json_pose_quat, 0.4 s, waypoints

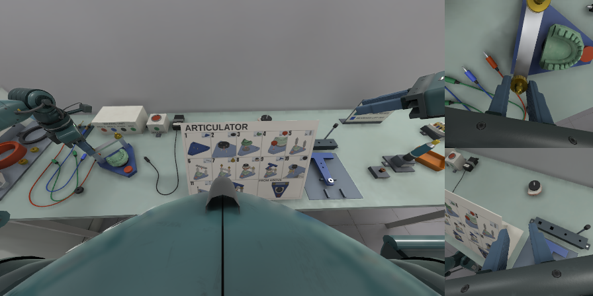R 408 -352 318, 53 46 -71, 65 -76 0, 30. L 440 499 102, -1 0 -100, -69 -73 0, 24. Base. Head 0 52. Camera 104 0 541, 62 0 -79, 0 -100 0
{"right": {"position": [0.408, -0.352, 0.318], "rotation": [0.133, -0.868, -0.320, -0.356], "gripper": 0.030}, "left": {"position": [0.440, 0.499, 0.102], "rotation": [0.001, -0.929, 0.370, 0.005], "gripper": 0.024}, "base": [0.000, 0.000, 0.000], "head": [0.001, 0.908]}

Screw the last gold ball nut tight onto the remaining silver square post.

{"right": {"position": [0.408, -0.353, 0.317], "rotation": [0.134, -0.867, -0.321, -0.356]}, "left": {"position": [0.440, 0.498, 0.102], "rotation": [0.002, -0.860, 0.510, 0.005], "gripper": 0.022}}
